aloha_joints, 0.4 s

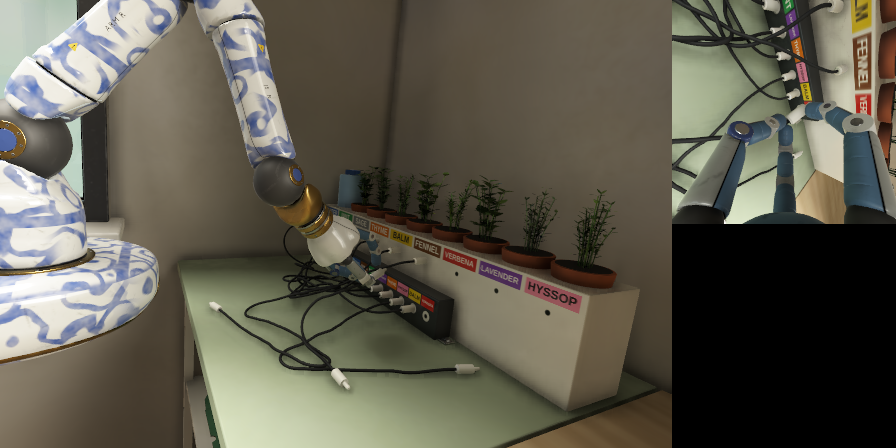R joints 10 33 -15 128 -53 -40 81, 568 -99 113, 73 15 -67, 55 -70 45, 18, tips 0 -6 146, 31 18 147, -8 7 147. Torso joints 509. Base. Camera 214 -677 321, 44 88 -17, 90 -43 8
[0.166, 0.583, -0.264, 2.240, -0.918, -0.693, 1.411, 0.13, 0.000, -0.006, 0.146, 0.031, 0.018, 0.147, -0.008, 0.007, 0.147, 0.509, 0.000, 0.000, 0.000]

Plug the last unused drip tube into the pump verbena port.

[0.235, 0.756, -0.133, 1.968, -0.936, -0.388, 1.721, 0.02, 0.000, 0.000, 0.143, 0.031, 0.018, 0.147, -0.003, 0.001, 0.143, 0.509, 0.000, 0.000, 0.000]
